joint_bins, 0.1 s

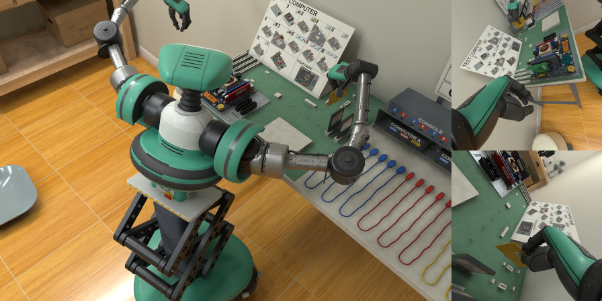R joints 116 74 -77 96 114 -70 -60, 580 -308 994, 41 -6 -91, 24 97 5, 0, tips 14 39 124, 23 50 126, 5 51 125, -10 42 56, -22 42 51. L joints -31 117 61 64 138 -95 -70, 543 403 1022, 0 1 -100, -26 97 1, 6, tips 15 -37 125, 23 -57 126, 6 -57 125, -10 -40 66, -21 -39 60. Torso joints 125. Base. Camera -629 -651 1964, 55 39 -74, 57 -82 -1

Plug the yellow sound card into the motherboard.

130 125 131 139 124 129 144 0 128 128 128 128 128 128 128 128 128 128 128 128 128 128 128 128 128 128 128 128 128 128 15 128 128 128 128 128 128 128 128 128 128 128 128 128 128 128 128 128 128 128
